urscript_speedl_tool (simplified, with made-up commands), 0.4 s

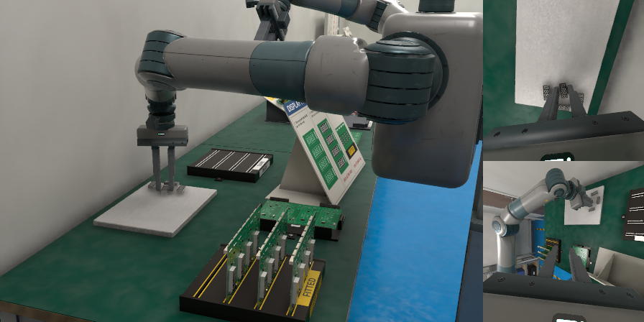R 41 148 1335, -31 71 -64, 32 71 63, 30. L -206 482 1285, 0 100 0, -100 0 0, 24. Base. Camera 516, 0 30 95, 100 -1 0

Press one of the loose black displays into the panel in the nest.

right: speedl(in_tool([0.000, 0.000, 0.000, 0.00, 0.00, 0.00]), a=5)
right: rq_move(196)
left: speedl(in_tool([0.000, 0.001, 0.001, 0.00, 0.00, 0.00]), a=5)
left: rq_move(255)
set_base([0.000, 0.000, 0.000])
